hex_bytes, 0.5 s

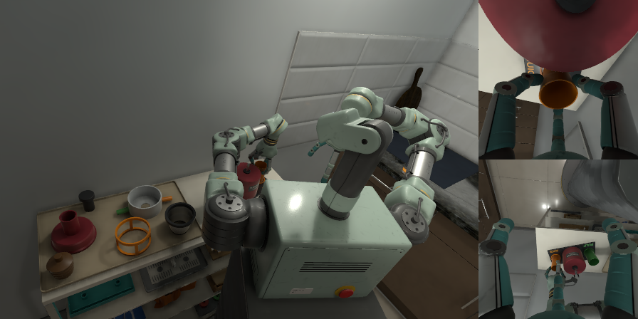R 399 525 723, 0 100 0, -100 0 -9, 142, tips 0 -82 147, 71 41 147, -71 41 147. L 231 764 979, -4 100 9, -99 -5 11, 53, tips 0 33 147, 30 -17 146, -31 -18 146. Base. Camera 1672, 10 60 79, 99 -17 0

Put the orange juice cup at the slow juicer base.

8008008008008008000008008008008008008008008008008008008008008008007E08008B280B8927AD81075B7A3811800800800
